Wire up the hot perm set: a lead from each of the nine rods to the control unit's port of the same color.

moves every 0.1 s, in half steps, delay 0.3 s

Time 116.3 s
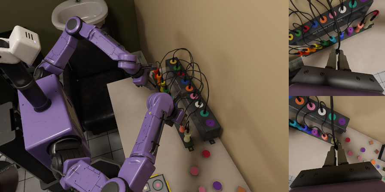C550 R527695376545586523569482430011e471644287 L498696425551586505479518404011e410639477

R600580542525514490500 L566604442483484479500
R570594532 L534614460
R540592521 L509606475
R519580514 L497588487
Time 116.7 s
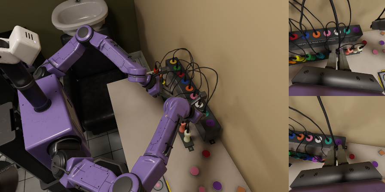C550 R546698384557575534555497416011e476648291 L515701414567574502499504400011e419646471

R506556508501500498500 L500558494
L509530498
hold
L508504500
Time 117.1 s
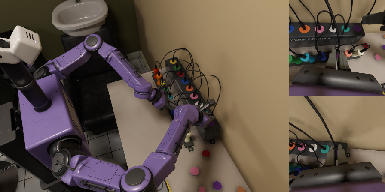C550 R556712388560571537552500415011e481653297 L519717409570571502503500400011e424655466

hold
hold
hold
hold
